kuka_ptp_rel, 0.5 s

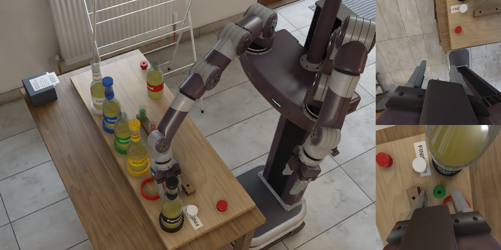R joints -19 87 12 32 27 47 -89, 570 64 83, -1 34 -94, 100 0 -1, 60. L joints 41 -3 33 120 24 27 -83, 304 347 336, 19 -8 -98, -35 -94 1, 60. Torso joints 869. Base. Camera 986 795 1478, -35 -53 -77, -86 51 4

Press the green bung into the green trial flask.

R: PTP_REL {A1 0.14, A2 6.30, A3 -3.15, A4 -4.32, A5 0.11, A6 0.84, A7 -0.45}
L: PTP_REL {A1 0.04, A2 -0.03, A3 0.03, A4 0.02, A5 0.04, A6 -0.02, A7 -0.08}
